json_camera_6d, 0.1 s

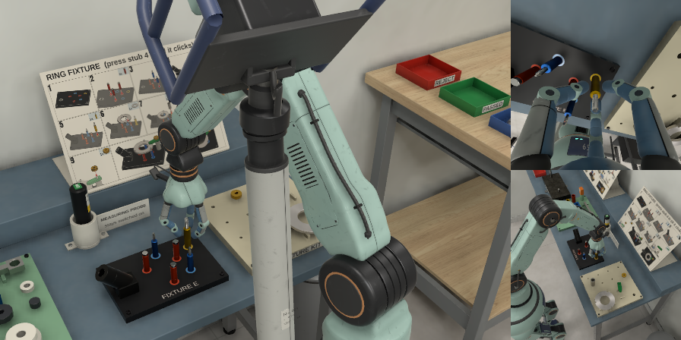R -153 133 1435, -2 82 57, 92 -21 34, 25, tips 0 -21 146, 18 10 147, -18 11 147. Base. Camera 978, 2 -82 -57
{"arm": {"position": [-0.153, 0.133, 1.435], "rotation": [-0.397, -0.524, 0.753, 0.917, -0.213, 0.336], "gripper": 0.025, "thumb": [0.000, -0.021, 0.146], "index": [0.018, 0.010, 0.147], "middle": [-0.018, 0.011, 0.147]}, "base": [0.000, 0.000, 0.000]}

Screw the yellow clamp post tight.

{"arm": {"position": [-0.153, 0.133, 1.435], "rotation": [-0.781, -0.363, 0.508, 0.624, -0.435, 0.649], "gripper": 0.026, "thumb": [0.000, -0.021, 0.146], "index": [0.017, 0.010, 0.146], "middle": [-0.018, 0.010, 0.147]}, "base": [0.000, 0.000, 0.000]}
